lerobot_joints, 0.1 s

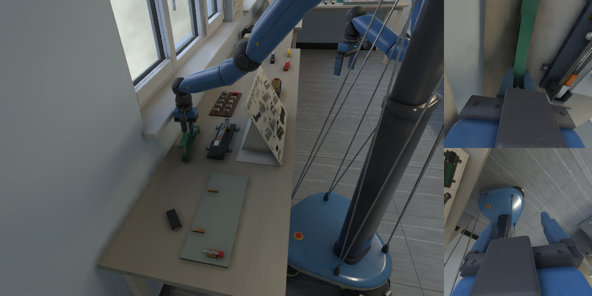R joints 8 -26 137 0 -111 -8, 260 -240 996, 0 0 -100, 0 -100 0, 94. L joints 28 31 38 0 -69 -73, 524 453 820, 0 0 -100, -70 -71 0, 22. Torso joints 818. Base. Camera -397 892 1501, 66 -44 -61, -59 -81 -6
{"right_j1.pos": 7.7, "right_j2.pos": -26.4, "right_j3.pos": 137.2, "right_j4.pos": 0.0, "right_j5.pos": -110.8, "right_j6.pos": -7.7, "right_grip.pos": 100, "left_j1.pos": 28.2, "left_j2.pos": 31.4, "left_j3.pos": 37.6, "left_j4.pos": 0.2, "left_j5.pos": -69.1, "left_j6.pos": -72.7, "left_grip.pos": 23, "t1.pos": 818.3, "forward.pos": 0.0, "left.pos": 0.0, "turn_left.pos": 0.0}

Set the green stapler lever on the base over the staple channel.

{"right_j1.pos": 7.8, "right_j2.pos": -26.5, "right_j3.pos": 137.3, "right_j4.pos": 0.0, "right_j5.pos": -110.7, "right_j6.pos": -7.8, "right_grip.pos": 100, "left_j1.pos": 28.2, "left_j2.pos": 29.9, "left_j3.pos": 41.9, "left_j4.pos": 0.2, "left_j5.pos": -72.0, "left_j6.pos": -72.7, "left_grip.pos": 10, "t1.pos": 818.3, "forward.pos": 0.1, "left.pos": 0.0, "turn_left.pos": 0.0}
